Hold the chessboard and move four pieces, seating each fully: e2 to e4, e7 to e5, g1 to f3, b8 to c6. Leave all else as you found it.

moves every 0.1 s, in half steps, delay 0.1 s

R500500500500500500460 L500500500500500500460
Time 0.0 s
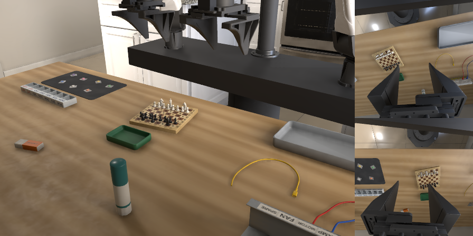C527 R487551470501600499574499433075 L531549426499600499573500432075

R500500489492498496460 L492512501498496501460
R503500471479494488460 L480528503494490500460
R503506454466490482460 L465540508489486504465
R502514438455488475467 L449550518485482505500
R497528436453490470500 L437556526482480508500
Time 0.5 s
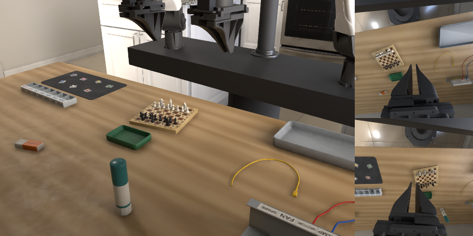C527 R487553467507599491575489435000 L528551428497600496576499435010

R495544436456490466500 L430554529482480510500
R493550437458490466500 L425550528481480513500
R493548439458490466500 L420546526483480517500
R495548438458490466500 L421546528483480517500
R495550436458492466500 L421546530482480515500
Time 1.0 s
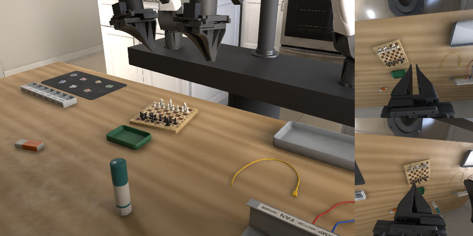C527 R485559460521594475573468440000 L519556433492599489580499440010

R493548439458492466500 L422546532482482515500
R491546444456492466500 L423544533482482515500
R489544445455492467500 L420542532483482517500
R488544447455492467500 L421538528481482517500
R488544447455492467500 L421538528481480517500
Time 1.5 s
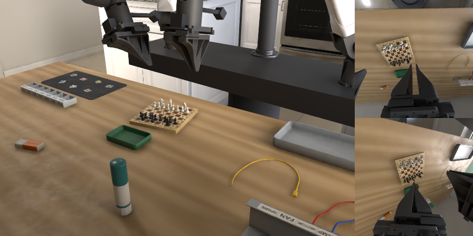C527 R483566453536583458567446449000 L510564439489597480584498445010

R488546449455494467500 L423540527483480517500
R491546450455494467500 L424544526483482517500
R492542452455494467500 L426548524483482517500
R495542455457496468500 L430554524483482517500
R496542459459496468500 L435558525484484514500
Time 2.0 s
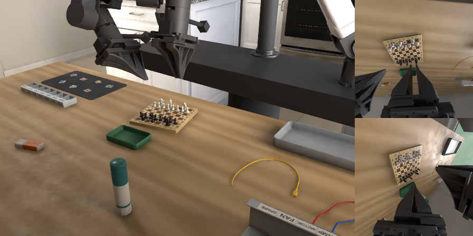C527 R481574447549567444557427462000 L501570444485595472587499451010

R497544467467498471500 L445560524485486512500
R497546480474500473500 L460560520488490508500
R497542491484500478500 L471550514
R497532499490502484500 L479536507
R499518498495500491500 L482518504496498506500
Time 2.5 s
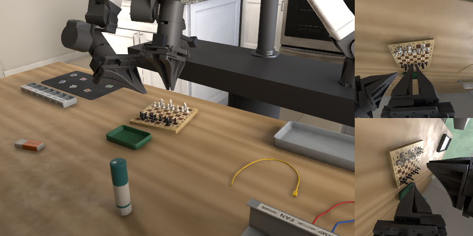C527 R480581443556554437547417471000 L496578447484593466589499455010

R497500492495500498500 L490502501
R499492490496500501500 L494496502499500503500
R499492492496500501500
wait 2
R502514489499502503500 L500516506500500500500
R509534484501504502500 L501532508
R514556480 L498544513502500499500
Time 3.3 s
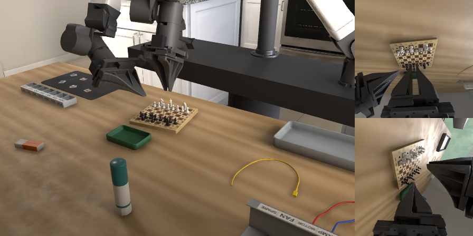C527 R480581442556552436547416473000 L495578447483592466590500455010

R521576482 L498554518504500499500
R525586491504502501500 L502560516
R521580499506500500500 L503562514503502497500
R508558497503500501500 L507558508
R497536492499500503500 L508550504502500495500
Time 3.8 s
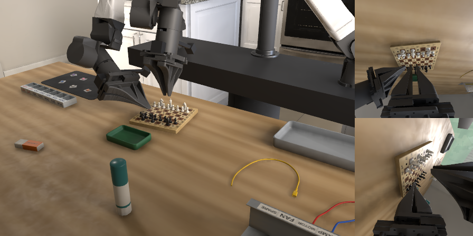C527 R483591441557553437547416472000 L495583448482592466589501455010

R494530494499500504500 L507540502501500496500
R493530498502502506500 L504532501
R492538507507502508500 L500516500499500498500
R490548514513504512500 L496502501500500500500
R487560524518506515500 L496500501501500502500
R488570532523506517500
R488572532523506517500
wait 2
L498522507502500499500
L500540511504500499500
L501550508
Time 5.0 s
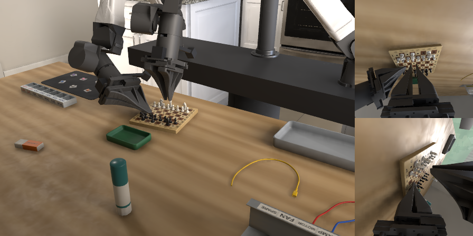C527 R483593441556553437547417472000 L495585448482593466589501455010

L503558503501500497500
L511558500
L515550499500500494500
L509524501501500496500
L499500503501500502500
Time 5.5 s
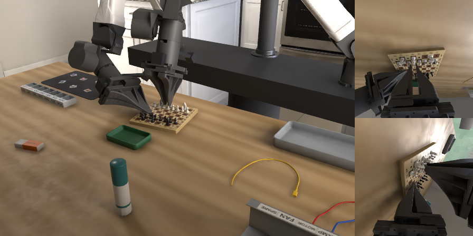C527 R483593441556553437547417472000 L495589448483593467589501455010

L496494501
L496492501
hold
hold
L497494503
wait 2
L495494504501496504500
L495494504502492506500
L492494503502490506500
hold
L494494502501494504500
L497494503501498502500
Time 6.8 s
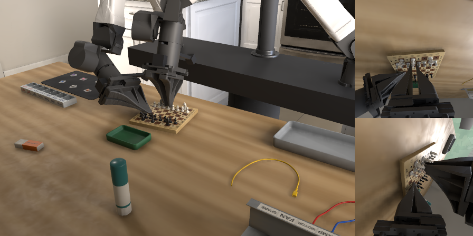C527 R483593441556553437547417472000 L495589448483593467591502458010

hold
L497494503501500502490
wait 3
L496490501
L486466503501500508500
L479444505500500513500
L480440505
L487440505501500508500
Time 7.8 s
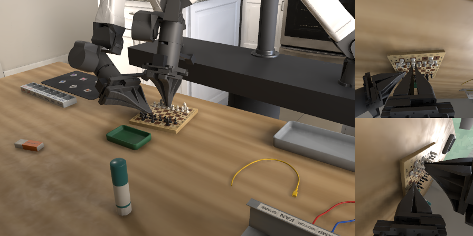C527 R483593441556553437547417472000 L494589448482593467591502458004

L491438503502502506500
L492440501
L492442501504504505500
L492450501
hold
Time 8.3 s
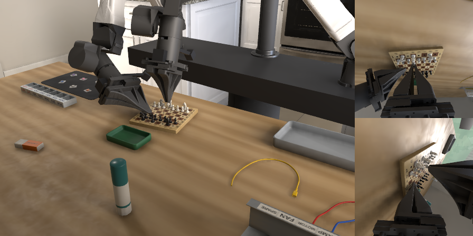C527 R483593441556553437547417472000 L494585448482593467591502458005

hold
hold
hold
L481492494501502504500
L471510485
L465516474
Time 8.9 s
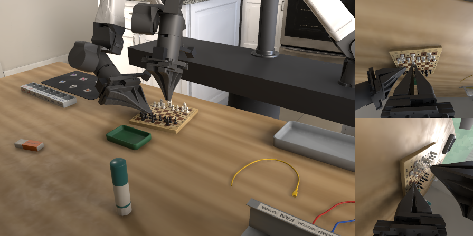C527 R483593441556553437547417472000 L495585448482593467590502457004

L461520463501502504500
L468528463
L476526468501500502500
L487512481
L491498493499500503500
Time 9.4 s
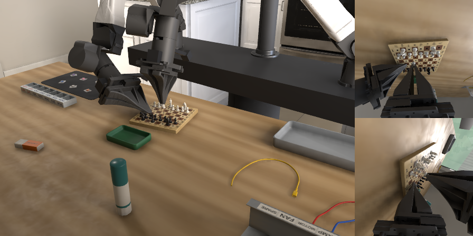C527 R483593441556553437547417472000 L491587443482593467591503458004

L493494498
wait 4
L491494486493498505500
L488492479487498507500
L490494482491498503500
L495496491494500502500
L497498497499500503500
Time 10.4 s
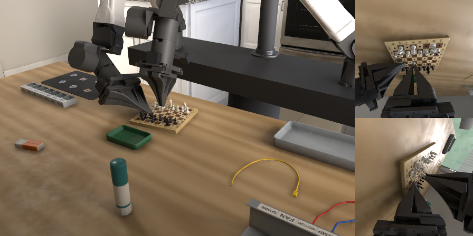C527 R483593441556553437547417472000 L491586441481592464591502458004

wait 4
L502514499501500497500
L506530500500500494500
L513538500500500489500
L517546500500500487500
L524556502501500485500
L530562502502500482500
L535564503503500480500
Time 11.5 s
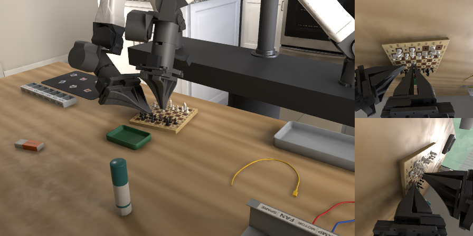C527 R483593441556553437547417472000 L492589442483592465591501458004

L540570505505500477500
L542562504
L542556506505500479500
L541554507
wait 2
L527534503504500486500
L513516502502500493510
L511512500502500495506
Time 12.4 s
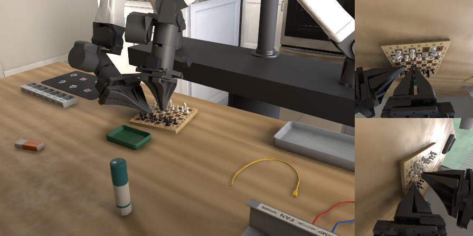C527 R483593441556553437547417472000 L492590442484592465591500458014

L507506502501500497500
L498478501501500502500
L493454498500500506500
L492440494500502506500
L492428490498504505500
L484416478493504509500
L472414463485506512500
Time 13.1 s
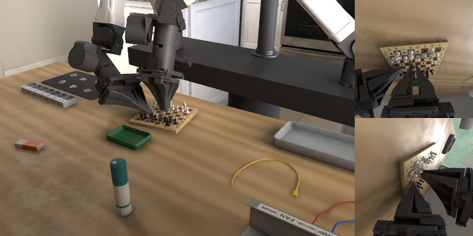C527 R483593441556553437547417472000 L492589442484592465591500458010

L461442450481506513500
L457480437479506512500
L470510438481504507500
L481530447484504503500
L490538465489502500500
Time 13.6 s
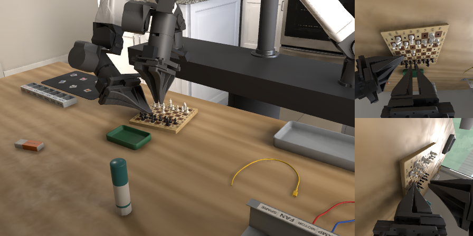C527 R483593441556553437547417472000 L489583436480589459590500456010

L498538484
L502526495497502497500
L502510499500500500500
L502502499
hold
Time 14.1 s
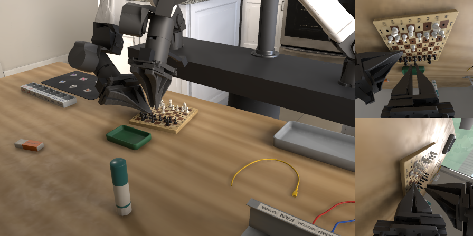C527 R483593441556553437547417472000 L487584434478588458589501455010

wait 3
L504516486493498498500
L505530479489498498500
L505540483490498497500
L503552490496500499500
L505560496
L508564497
L510558499501500496500
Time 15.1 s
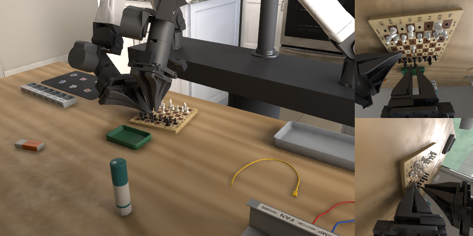C527 R483593441556553437547417472000 L487588433477587456590501456010

L510548499
L504524499499500498500
L497504497500500500500
L497498497
L497498497500500500500
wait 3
L499498496499506498500
L501498496497510497500
L499498496497508499500
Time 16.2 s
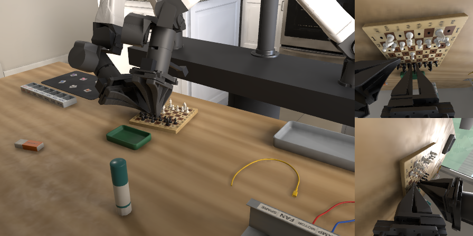C527 R483593441556553437547417472000 L487590433477587456590501456010

L497498497500504500500
hold
hold
L495498498501500502490
hold
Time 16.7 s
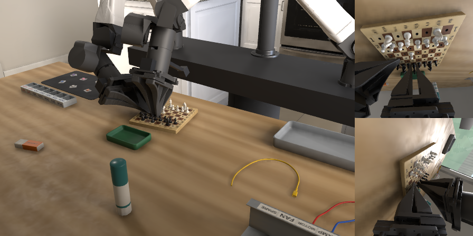C527 R483593441556553437547417472000 L487590433477587456589500454007

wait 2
L493492498
L480464497499500509500
L466436495497498516500
L470430498
L477432500498498511500
L482436502498496511500
L487438505
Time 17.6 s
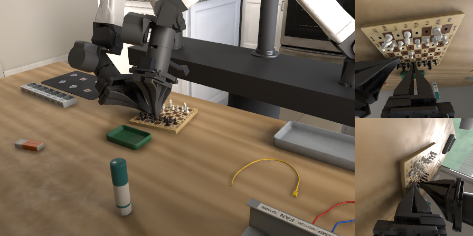C527 R483593441556553437547417472000 L487588433478587456589499454004

hold
L488450502500496511500
hold
hold
L496476514499498509500
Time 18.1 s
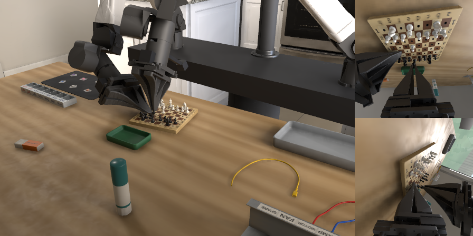C527 R483593441556553437547417472000 L486585433476586455589501455004

L500482523500496511500
L506486534
L510488541500498511500
L509490537
L504488528499500509500
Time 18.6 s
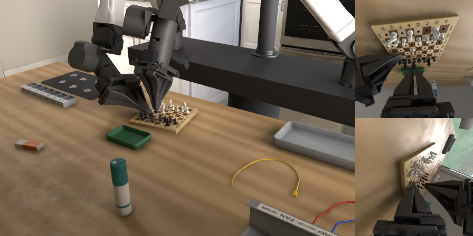C527 R483593441556553437547417472000 L488586437476586456589502455004

L498490513498500507500
L497492503499500504500
L496492499
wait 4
L502496506504502501500
L507498513508502497500
L503498509506502500500
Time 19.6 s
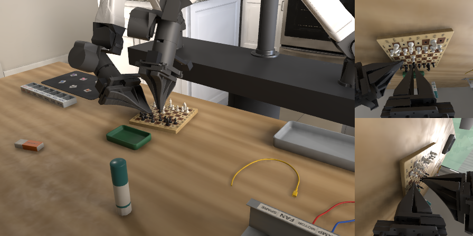C527 R483593441556553437547417472000 L490587439476587457589501454004

L499496504503500501500
L498496501
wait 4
L504510499499500498500
L509526497500500494500
L516534497501500491500
L521542499500500489500
L530554500503500484500
L539566503503502480500
L544574506505502477500
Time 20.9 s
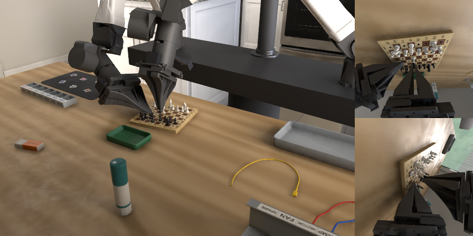C527 R483593441556553437547417472000 L490588439477587457589501454004

L549578508506502475500
L550572510
L550560510508502476500
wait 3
L531536504505502485500
L515518501502500493510
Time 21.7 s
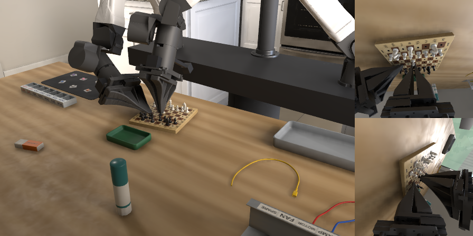C527 R483593441556553437547417472000 L490590439478588457589500454004

L511514500502500495506
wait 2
L508508499
L500484500500500500500
L494456500499500504500
L494442500
L494432506502500506500
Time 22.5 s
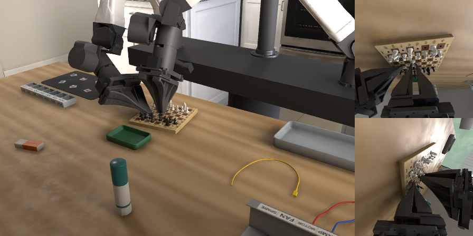C527 R483593441556553437547417472000 L491590439478588458589500454010

L490420527506496511500
L490418550507492514508
L499454570504488511500
L507498587502490506500
L503520588500494506500
